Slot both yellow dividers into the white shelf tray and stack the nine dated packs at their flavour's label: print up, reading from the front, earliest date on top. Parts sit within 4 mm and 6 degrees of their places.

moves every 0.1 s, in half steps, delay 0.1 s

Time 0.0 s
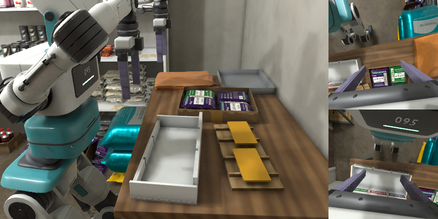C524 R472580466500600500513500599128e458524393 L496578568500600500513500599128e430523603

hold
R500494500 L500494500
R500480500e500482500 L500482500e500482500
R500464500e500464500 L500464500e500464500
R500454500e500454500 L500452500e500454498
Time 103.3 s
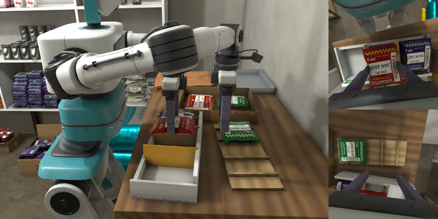C524 R544602449500600500486500401102e504530385 L504611462500600500515500599097e518555536

L498564502
L500576500500500500504
L500582500
L500578500
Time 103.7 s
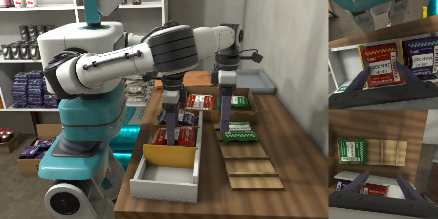C524 R544602449500600500486500401102e504530385 L504625463500600501516500599093e517563536

L500562500
L500542500
L500520500
L500506500
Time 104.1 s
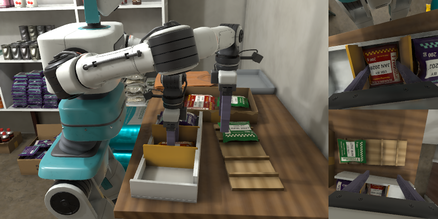C524 R544602449500600500486500401102e504530385 L504638463500600500516500599094e516569537

hold
L500502500498500500490
hold
hold
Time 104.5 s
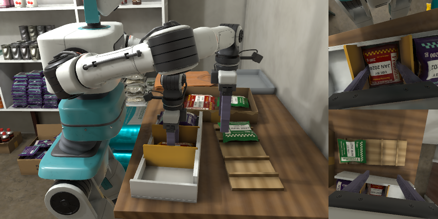C524 R544602449500600500486500401102e504530385 L504638463500600500516500599094e516569537

L498502500
hold
L498502500500500500490
L500502500500500500490
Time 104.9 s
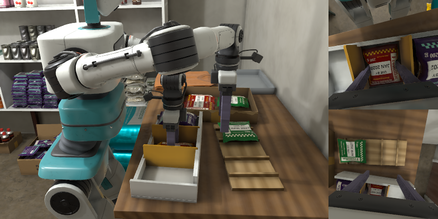C524 R544602449500600500486500401102e504530385 L504637463500600500516500599083e516569537

L500504500500500500490
L500504500498500502490
L498504500498500502490
L498504500500500500490
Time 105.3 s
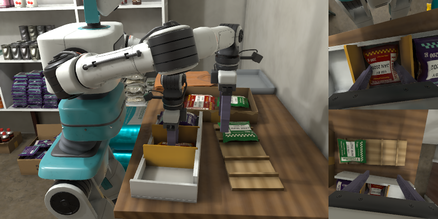C524 R544602449500600500486500401102e504530385 L504637463500600500516500599074e516569537

L500502500500500500490
L500504500500500500532
hold
hold
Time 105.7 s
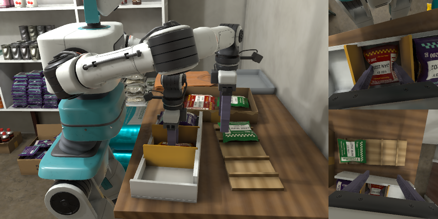C524 R544602449500600500486500401102e504530385 L504638463500600500516500599070e516569537

hold
hold
hold
hold
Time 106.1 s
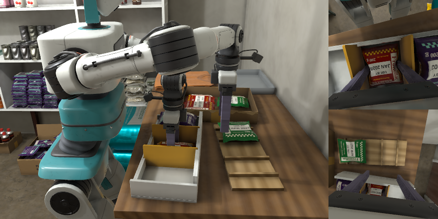C524 R544602449500600500486500401102e504530385 L504638463500600500516500599105e516569537

hold
hold
hold
hold
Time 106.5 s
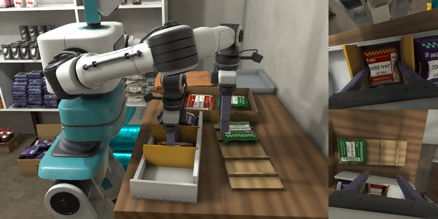C524 R544602449500600500486500401102e504530385 L504638463500600500516500599105e516569537

L500492500
L500484500500500500495
L500480500
L500480500500500500494
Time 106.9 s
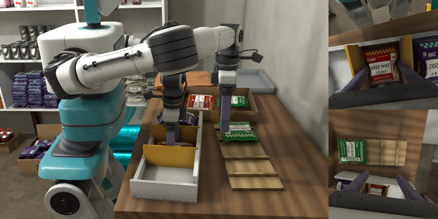C524 R544602449500600500486500401102e504530385 L504635463500600500516500599105e516568537

L500474500
L500468500
L500478500
hold
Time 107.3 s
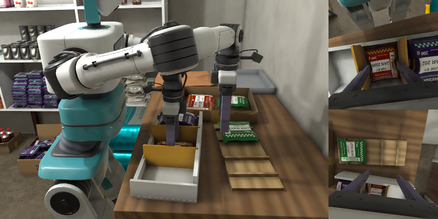C524 R544602449500600500486500401102e504530385 L504630463500600500516500599099e517565537

hold
hold
hold
hold
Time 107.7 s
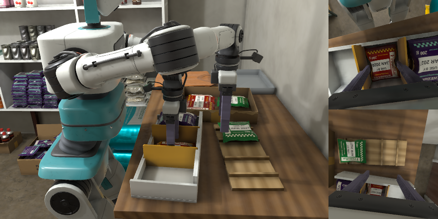C524 R544602449500600500486500401102e504530385 L504630463500600500516500599099e517565537

hold
hold
hold
hold
hold
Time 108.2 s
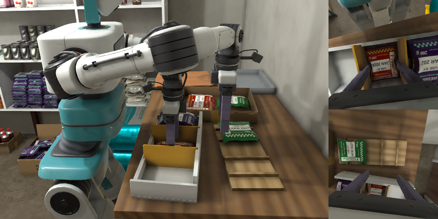C524 R544602449500600500486500401102e504530385 L504630463500600500516500599099e517565537

L500478500
L500450500
L500418500e506448498
L500398502e504440494
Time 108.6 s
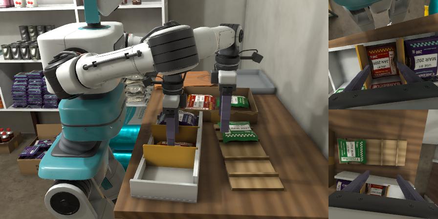C524 R544602449500600500486500401102e504531385 L504620463500600500516500599099e517559537

Re500498500 L504400510e502438504
L507418526500500500504e499430522
L520444563e498450562
L531468597500500500506
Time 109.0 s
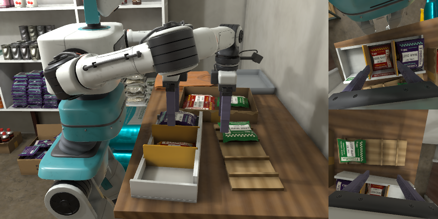C524 R544602449500600500486500401102e504530385 L506602469501600500516500599103e517546543

L536490617
L538504623
L538510623
L538512623502500500505
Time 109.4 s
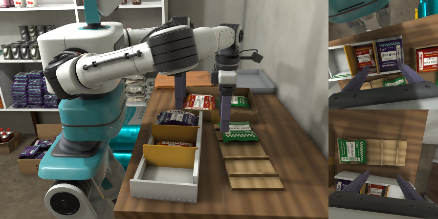C524 R544602449500600500486500401102e504530385 L514601496500600499516501599105e512549570

L538512623
L540510623
L538510623e433506588
L538510623502500500505e429502580
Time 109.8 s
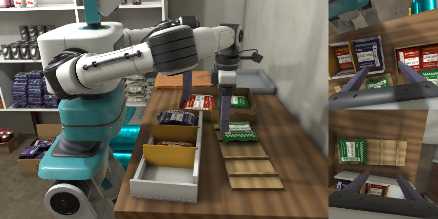C524 R544602449500600500486500401102e504530385 L523603523500600499516501599110e498552593

L538510623
L538512623502498500500
L538512621
L540510621502500500504
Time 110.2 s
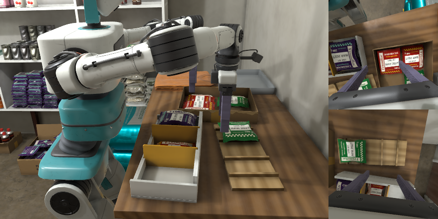C524 R544602449500600500486500401102e504530385 L531606549500600499515501599115e483554606

L538514621
L538522621502500498500
L536534611
L531544597e478502511
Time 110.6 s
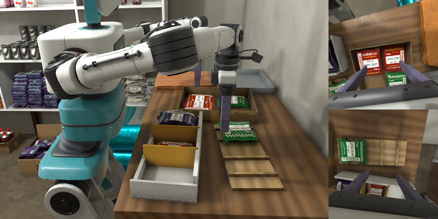C524 R544602449500600500486500401102e504530385 L539611575500600499515501599119e473555611

L520548563
L511544530502500498503
L506528510
hold
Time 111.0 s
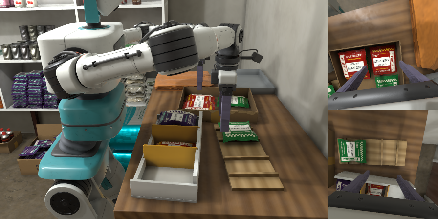C524 R544602449500600500486500401102e504530385 L541619585500600500516500599119e471556612

hold
hold
L500500498
hold
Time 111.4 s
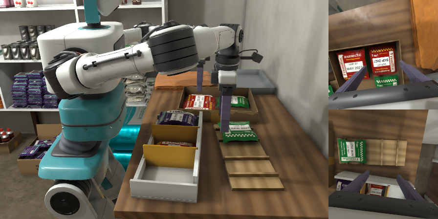C524 R544602449500600500486500401102e504530385 L541619585500600500516500599122e471556612

hold
hold
L500520500
L502544502500502500500
L502562502
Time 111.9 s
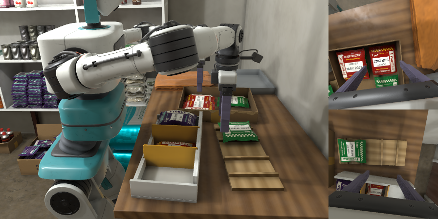C524 R544602449500600500486500401102e504530385 L541622585500600500516500599122e471557612

L500566500500502500500
L500556500
L500540500
L500522500
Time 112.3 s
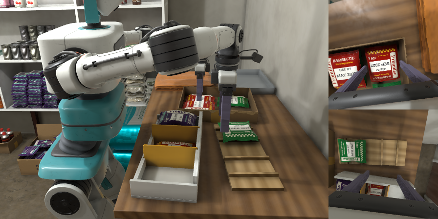C524 R544602449500600500486500401102e504530385 L542635585500600500517500599122e472561612

hold
L500502500500500500497
L500502500500500500490
L498502500500500500490
L498502500500500500490
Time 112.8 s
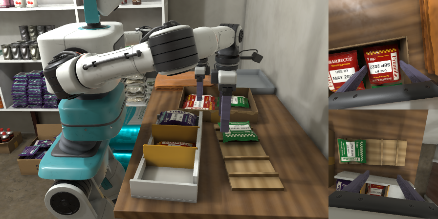C524 R544602449500600500486500401102e504530385 L542637585500600500517500599122e472561612

L500502500500500500490
L500500502500500502490
hold
L500500500500500500497
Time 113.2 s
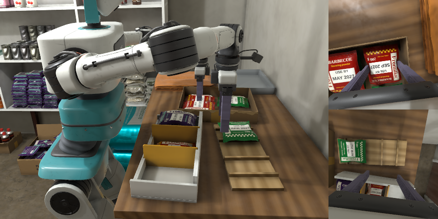C524 R544602449500600500486500401102e504530385 L542637585500600500517500599104e472561611

L500500500
hold
L500498496
L498496492
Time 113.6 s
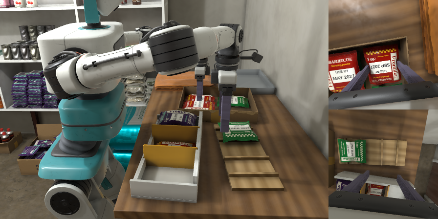C524 R544602449500600500486500401102e504530385 L542637585500600500517500599103e472561611

L498496490
L498496490500500500505
L500494494
L500492498500500500523
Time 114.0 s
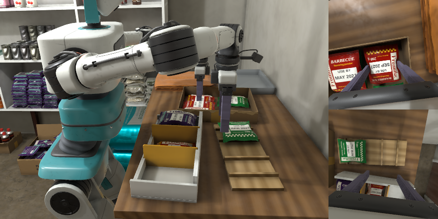C524 R544602449500600500486500401102e504530385 L541636583500600500517500599106e472561611

L500494500
hold
hold
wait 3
L500508500
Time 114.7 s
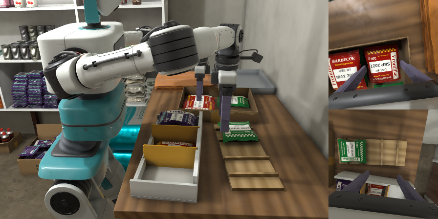C524 R544602449500600500486500401102e504530385 L541635583500600500517500599126e472561611

L500516500
L500520500
L500520500
L500514500
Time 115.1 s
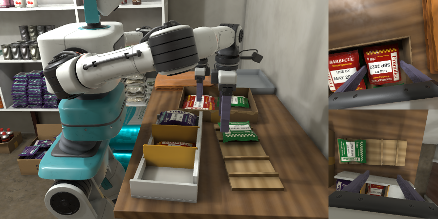C524 R544602449500600500486500401102e504530385 L541638583500600500517500599126e472562611

hold
hold
L500506500502500500469
hold
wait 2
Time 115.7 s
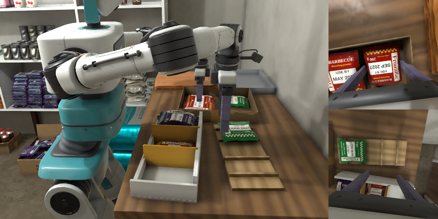C524 R544602449500600500486500401102e504530385 L541638583500600499517501598119e472562611

hold
hold
hold
L500498500
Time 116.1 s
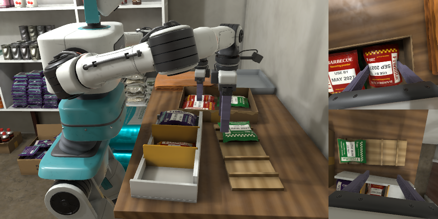C524 R544602449500600500486500401102e504530385 L541639583500600500517500599098e472562611

hold
hold
hold
L500476500
L500448500
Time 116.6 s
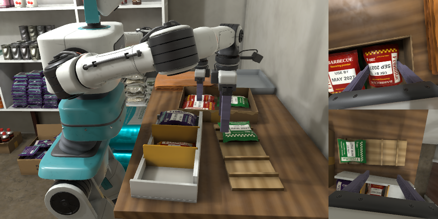C524 R544602449500600500486500401102e504530385 L541639583500600500517500599098e472561611

L500414500e494472506
L498390496
L493394478
L485416454
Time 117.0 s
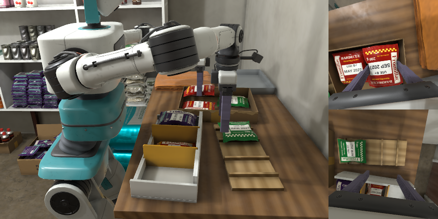C524 R544602449500600500486500401102e504530385 L541619582501600500517500599098e472556612

L475446419
L466468389
L462486375e543496477
L460498373e551496470
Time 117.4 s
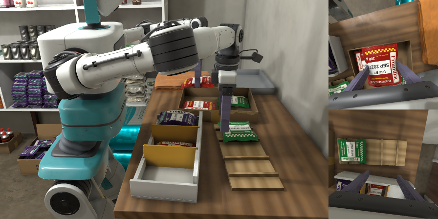C524 R544602449500600500486500401102e504530385 L535609563500600501517499599097e479554608

L460502373e557498464
L460502371498498500500
L458502373
L460500373
